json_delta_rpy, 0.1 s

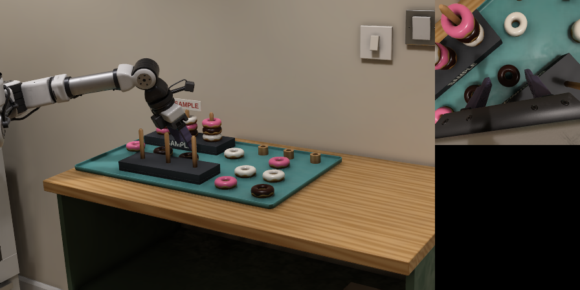R 819 71 62, 44 -7 -90, -16 -99 0, 68. Camera -260 -1463 624, 59 76 -29, 78 -62 -5

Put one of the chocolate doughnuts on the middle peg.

{"arm": {"position": {"x": 2.0, "y": -0.3, "z": -6.2}}}
